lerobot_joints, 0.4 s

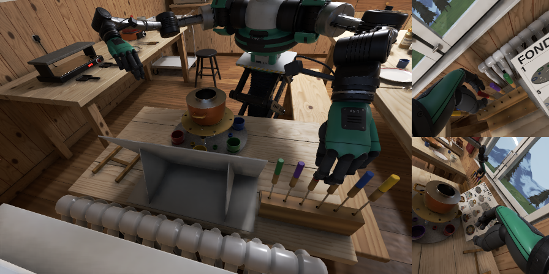R joints 96 39 -61 50 117 -84 -64, 657 -229 994, 6 24 -97, 26 93 25, 22, tips 15 28 124, 23 65 126, 6 65 125, -10 41 66, -22 39 59. L joints 104 46 -84 56 69 -67 32, 717 404 944, -3 0 -100, -94 -33 3, 19, tips 15 -30 124, 23 -64 125, 6 -64 125, -10 -40 66, -22 -39 59. Torso joints 178. Base. Camera 1034 368 1261, -58 -47 -67, -58 81 -7
{"right_j1.pos": 95.8, "right_j2.pos": 39.1, "right_j3.pos": -60.7, "right_j4.pos": 49.6, "right_j5.pos": 116.5, "right_j6.pos": -83.9, "right_j7.pos": -63.9, "right_grip.pos": 23, "right_thumb_x.pos": 14.8, "right_thumb_y.pos": 28.3, "right_thumb_z.pos": 124.2, "right_index_x.pos": 23.2, "right_index_y.pos": 65.2, "right_index_z.pos": 125.7, "right_middle_x.pos": 6.3, "right_middle_y.pos": 65.0, "right_middle_z.pos": 124.8, "right_ring_x.pos": -9.9, "right_ring_y.pos": 40.7, "right_ring_z.pos": 65.5, "right_little_x.pos": -21.6, "right_little_y.pos": 39.0, "right_little_z.pos": 59.0, "left_j1.pos": 104.5, "left_j2.pos": 46.1, "left_j3.pos": -84.1, "left_j4.pos": 56.1, "left_j5.pos": 68.8, "left_j6.pos": -66.9, "left_j7.pos": 32.0, "left_grip.pos": 20, "left_thumb_x.pos": 14.9, "left_thumb_y.pos": -30.1, "left_thumb_z.pos": 124.3, "left_index_x.pos": 23.3, "left_index_y.pos": -64.1, "left_index_z.pos": 125.3, "left_middle_x.pos": 6.0, "left_middle_y.pos": -64.0, "left_middle_z.pos": 125.4, "left_ring_x.pos": -9.9, "left_ring_y.pos": -40.2, "left_ring_z.pos": 65.7, "left_little_x.pos": -21.6, "left_little_y.pos": -38.9, "left_little_z.pos": 59.3, "t1.pos": 178.5, "forward.pos": 0.0, "left.pos": 0.0, "turn_left.pos": 0.0}

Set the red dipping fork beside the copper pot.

{"right_j1.pos": 95.8, "right_j2.pos": 39.1, "right_j3.pos": -60.7, "right_j4.pos": 49.6, "right_j5.pos": 116.5, "right_j6.pos": -83.9, "right_j7.pos": -64.0, "right_grip.pos": 23, "right_thumb_x.pos": 14.7, "right_thumb_y.pos": 28.8, "right_thumb_z.pos": 124.6, "right_index_x.pos": 23.2, "right_index_y.pos": 65.1, "right_index_z.pos": 125.7, "right_middle_x.pos": 6.3, "right_middle_y.pos": 65.2, "right_middle_z.pos": 124.9, "right_ring_x.pos": -9.9, "right_ring_y.pos": 40.7, "right_ring_z.pos": 65.6, "right_little_x.pos": -20.8, "right_little_y.pos": 38.6, "right_little_z.pos": 59.9, "left_j1.pos": 103.8, "left_j2.pos": 46.3, "left_j3.pos": -84.1, "left_j4.pos": 56.4, "left_j5.pos": 68.6, "left_j6.pos": -66.3, "left_j7.pos": 32.4, "left_grip.pos": 7, "left_thumb_x.pos": 14.9, "left_thumb_y.pos": -36.3, "left_thumb_z.pos": 124.4, "left_index_x.pos": 23.3, "left_index_y.pos": -56.4, "left_index_z.pos": 125.4, "left_middle_x.pos": 6.0, "left_middle_y.pos": -56.5, "left_middle_z.pos": 125.5, "left_ring_x.pos": -10.0, "left_ring_y.pos": -40.2, "left_ring_z.pos": 66.1, "left_little_x.pos": -20.8, "left_little_y.pos": -39.3, "left_little_z.pos": 59.0, "t1.pos": 178.5, "forward.pos": 0.0, "left.pos": 0.0, "turn_left.pos": 0.0}
